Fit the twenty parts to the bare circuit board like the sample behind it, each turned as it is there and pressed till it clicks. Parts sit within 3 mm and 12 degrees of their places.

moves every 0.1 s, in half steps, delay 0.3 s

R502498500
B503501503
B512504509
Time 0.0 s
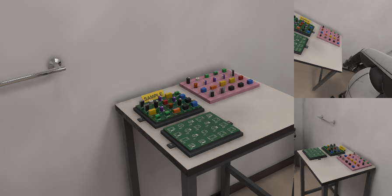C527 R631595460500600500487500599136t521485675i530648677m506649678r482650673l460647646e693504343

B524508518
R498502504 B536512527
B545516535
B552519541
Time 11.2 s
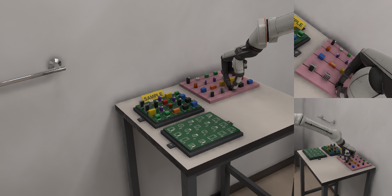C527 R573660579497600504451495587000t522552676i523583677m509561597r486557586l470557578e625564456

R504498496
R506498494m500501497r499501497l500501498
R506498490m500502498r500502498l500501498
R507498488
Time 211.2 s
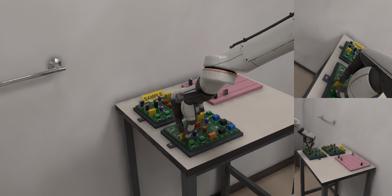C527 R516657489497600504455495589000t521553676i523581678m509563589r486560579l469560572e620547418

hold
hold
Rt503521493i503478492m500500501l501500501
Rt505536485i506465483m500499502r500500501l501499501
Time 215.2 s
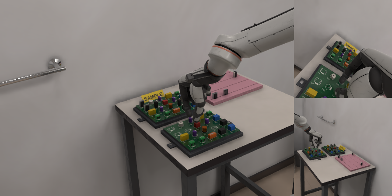C527 R525651508497600503454496589004t521548677i522585678m509562602r486558588l469556582e620547416

R553498604502498500500
R553498604
R551498602
R551500598504500500500
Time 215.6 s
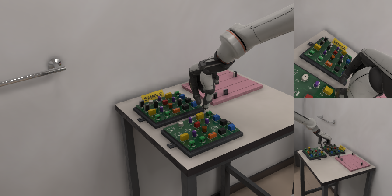C527 R537651530497600503453496588004t521548677i522585678m509562605r486557593l470556584e615547422

R546500588504498500500
R540500574
R529500557
R520500537
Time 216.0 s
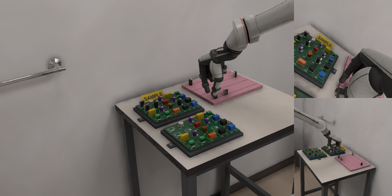C527 R548650551497600503451496587004t521548677i522585678m509562606r486557594l470556585e610548433

R509498516
R504498504
hold
hold
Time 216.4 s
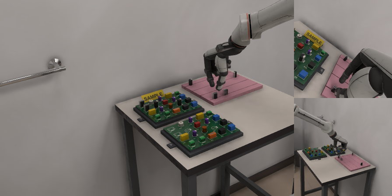C527 R553651562497600504451495587004t521548677i522585678m509562606r486557594l470556585e608550442

hold
hold
hold
R500498496
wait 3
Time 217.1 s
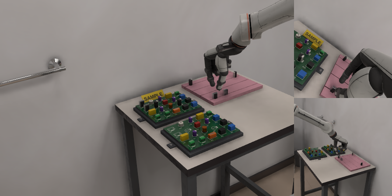C527 R553651562497600504451495587004t521548677i522585678m509562606r486557594l470556585e608550442

R502512498500498500500
R502524498
R502532498500498500500
R502530498
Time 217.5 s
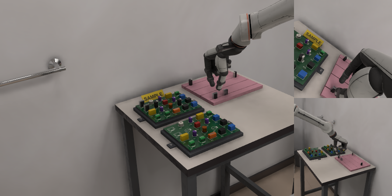C527 R553651562497600505451495587004t521548677i522585678m509562606r486557594l470556585e608550442

R502524500
R500516500
R500508498
hold
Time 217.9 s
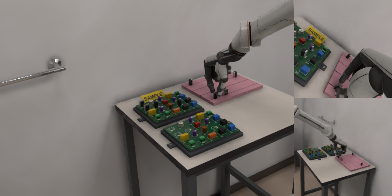C527 R553658562498600504450495586004t521548677i522585678m509562606r486557594l470556585e607551444

hold
Rt500503500i500497500
Rt500505500i500495500
Rt500505500i501495500
Rt500501500i500499500
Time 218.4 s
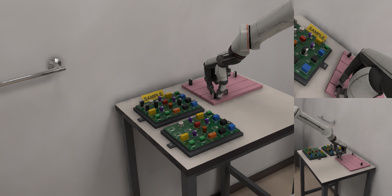C527 R553659562498600504450495586004t521548677i522585678m509562606r486557594l470556585e607551445

Rt500506498i501493498m500500498r500500499l500500499
Rt501513496i502487495m500499495r500500496l500500496
Rt502517494i503482493l501500496
Rm500500495r500500496l501501496
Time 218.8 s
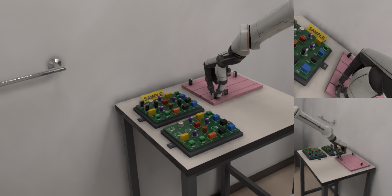C527 R553659562498600504450495586000t521551677i523582679m509562606r486557594l470556585e607551445

Rt502518494i503483494m500500495r500500496l501501496
Rr500500496
Rm500500496r500501496l500501497
R502494498m500500496r500501496l500501497
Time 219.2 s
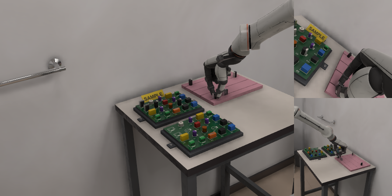C527 R553659562497600504450495586000t521552676i523580678m509561601r486557589l470556581e607551445

R502482498
R500466496m500500496r499501496l500501497
R491450486
R476444469m500501497r499501497l500501498
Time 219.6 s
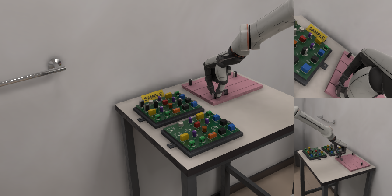C527 R553659562498600504450495586000t521552676i523581678m509562595r486558584l470557576e607551445

R451460440498502500500m500501497r500502498l500501498
R430482415
R421496400m500501498r500502499
R421498402498500500500
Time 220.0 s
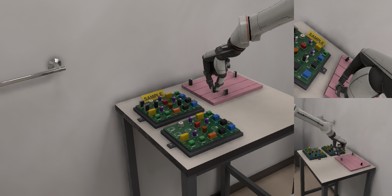C527 R551650559497600505450495586000t521552676i523581678m509562591r486559581l469559573e608550440

R421500402496502500500
R421500402
R421500402496502500500
R421500404
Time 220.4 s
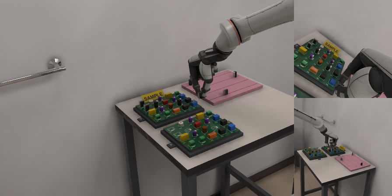C527 R534648539497600504451495587000t521552676i523581678m509564589r486561579l469559572e610548429

R428502411
R440504425
R460518450496502502500
R476532469
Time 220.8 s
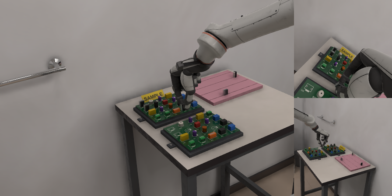C527 R516648519498600503452496588000t521552676i523581678m509564589r486561579l469559572e610548425

R491534486
R498524496
R502512500
hold
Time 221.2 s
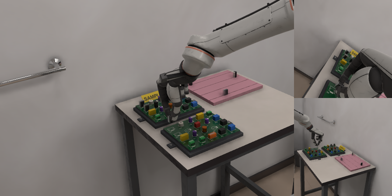C527 R506652507498600502454497588000t521552676i523581678m509564589r486561579l469559572e607548426

hold
hold
hold
hold
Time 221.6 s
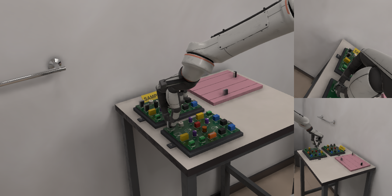C527 R506655506497600502453497588000t521552676i523581678m509564589r486561579l469559572e606548426

hold
R504500502
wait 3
R502498500500502500500
R504500502500506500500
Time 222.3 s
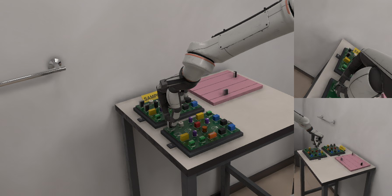C527 R506655506497600501453497588000t521552676i523581678m509564589r486561579l469559572e606548426

hold
R502502500t503517494
R502502498
R502504500
R502504500
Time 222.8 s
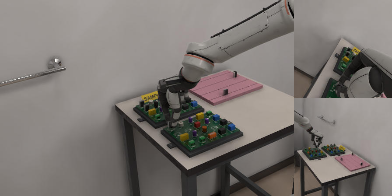C527 R506656507497600501456498590000t521552676i523581678m509564589r486561579l469559572e606548427

hold
R502500500
hold
hold
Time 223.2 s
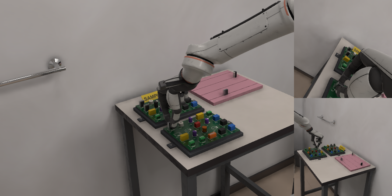C527 R506657506497600502456497590000t522552676i523581678m509564589r486561579l469559572e605548427

hold
Rt504529489i505472488m500500502r500500501l501499501
R502500500t506543480i508458478
R502504498t507546478i508455476m500500501l501500501
R502508498i507455475m500500499
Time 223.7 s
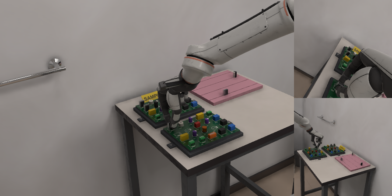C527 R506657506497600502456497590000t522552676i523581678m509564589r486561579l469559572e605548427

R504510498r499501499l500501500
R504516498
R504520496
R506526496
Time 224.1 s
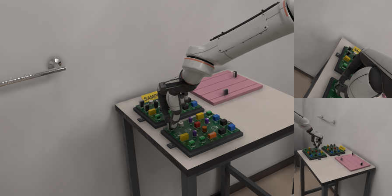C527 R506657506497600502456497590000t521554676i523580678m509564590r486560580l469559573e605548427

R506530496t506545477
R508534496
hold
R506530496
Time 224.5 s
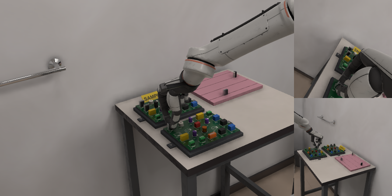C527 R506658506496600503455496589000t521554676i523581678m510564589r485561580l468560573e605548427

R506522498
R504512500
R504502502
R502494502
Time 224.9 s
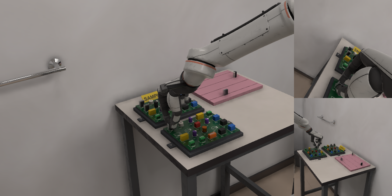C527 R506658506496600503456496589000t520555675i523581678m510564589r485561580l468560573e605548427

R502492502
hold
hold
R502494502t505535485i507464483
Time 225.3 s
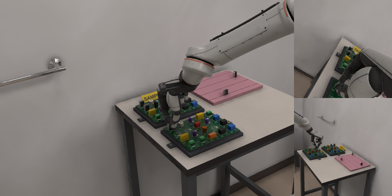C527 R506657506497600502456497590000t521554676i523581678m510564589r485561580l468560573e605548427

R502496502t501512496i502487496
Rt500499500i500501500
Ri500502500
Rt500499500i500502500
Rt500499499i500502500
Rt500498499i500503500
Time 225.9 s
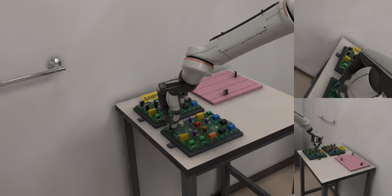C527 R506657506497600502456497590000t521552676i523581678m510564589r485561580l468560573e605548427

R504496500t500499499i500502500
R504482502i499500500
R508468506t500499501m500500503r500499502l500499502
R525466525m500498510r500500505l501497507
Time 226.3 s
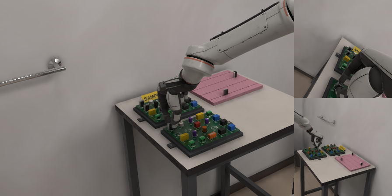C527 R506657506497600502456497590003t521550676i523584678m510564589r485561580l468560573e605548427

R546476546t501499501i500500499m499500508r501498506l500498505
R565486569500498500500i500501500m499500504r501495507l501498507
R576494580i500501500m500498505r500496506l501500504
R578500584502498500500m500498506r500498505l501500502
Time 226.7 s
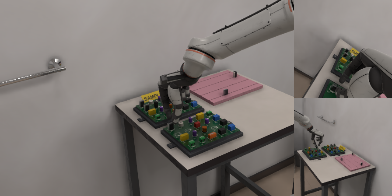C527 R508652509497600502456497590004t520548676i522585678m510563593r485560582l468558575e608548426

R580500586m500500507r500500503l501500502
R580500584504498500500m500501503r500500503
R580498584m500501502r500501502
R580498586504498500500r500501502l500499502
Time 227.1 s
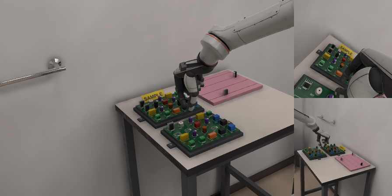C527 R524650525497600502454497589004t521548676i522586678m509560601r486556590l469557582e610548426

R580498584
R580498584502498498500
R578500582502498498500
R570500575504498500500l501500500
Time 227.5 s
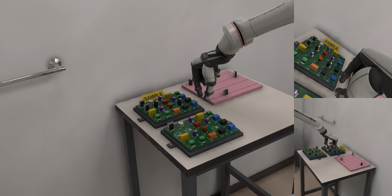C527 R541650543497600503453496588005t521548676i522586678m509562605r486557593l470556583e610548431

R559498561504498500500
R544498546
R529500529
R515498515
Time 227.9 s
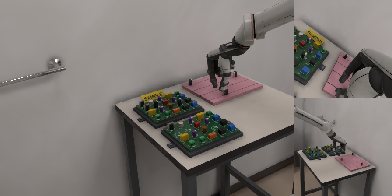C527 R557651561497600503451496587005t521548676i522586678m509562605r486557594l469556585e609550440

hold
hold
hold
hold
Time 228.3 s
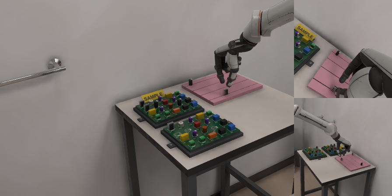C527 R564651568497600504451495587005t521548676i522586678m509562605r486557594l470556584e610551445

hold
R500498496
hold
hold
hold
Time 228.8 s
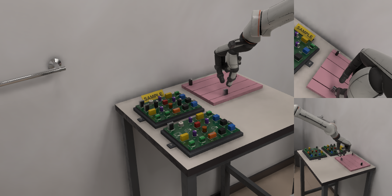C527 R564650568497600504451495587005t521548676i522586678m509562605r486557594l470556584e610551445

R502512498
R502524498
R502532498
R502530498
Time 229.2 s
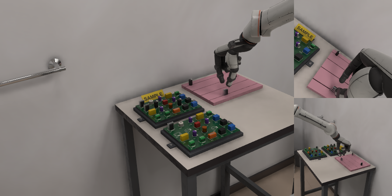C527 R564651568497600504451495587005t521548676i522586678m509562605r486557594l470556584e610551445

R500524498
R500516498
R500508498
hold
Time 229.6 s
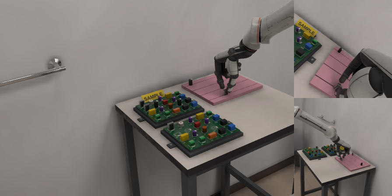C527 R564657568497600504451495587005t521548676i522586678m509562605r486557594l470556584e609552447

hold
Rt500502500i500498500
Rt500505500i500495500
hold
Rt500504500i501495500
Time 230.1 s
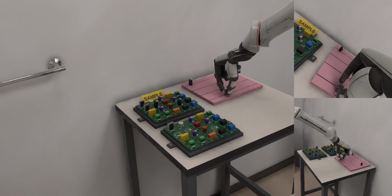C527 R564659568497600504451495587005t521548676i522586678m509562605r486557594l470556584e609552448

Rt500503499i500496499
Rt501509497i502490496m500500497r500501497l500500497
Rt502515495i503484494m500499495r500500496l501500496
Rt502517494i503484494r500500496
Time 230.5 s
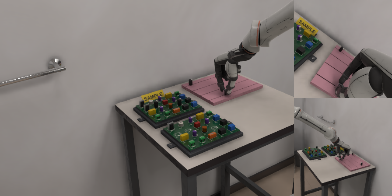C527 R564659568497600504451495587000t521551677i522583679m509562605r486557594l470556584e609552448

Ri502484494m500500495r500500496l501501496
Rm500500495r500500496
Rr499500496l501501497
Rm500500496r499501496l500501497
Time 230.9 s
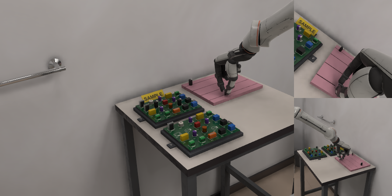C527 R564659568497600504451495587000t522552676i523581678m509561601r486557590l470556581e609552448

Rm500500496r500501496l500501497
R502496498
R502482498m500500496r500501496l500501497
R502466498500502500500
